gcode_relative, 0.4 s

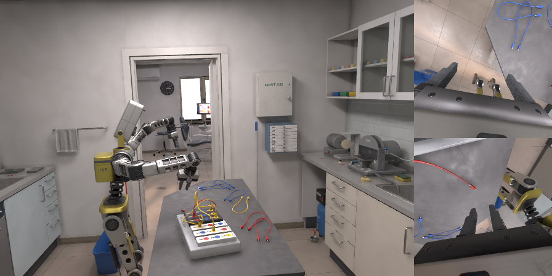R 400 -367 165, -24 48 -85, -97 -16 19, 29. L 418 240 287, 24 0 -97, 8 -100 2, 110. Base. Camera 270 -1954 679, 17 97 -15, 98 -17 -4

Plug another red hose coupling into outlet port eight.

T1 G91 G1 X1.1 Y33.2 Z-71.9 A11.8 B-4.7 C16.8 S31.6
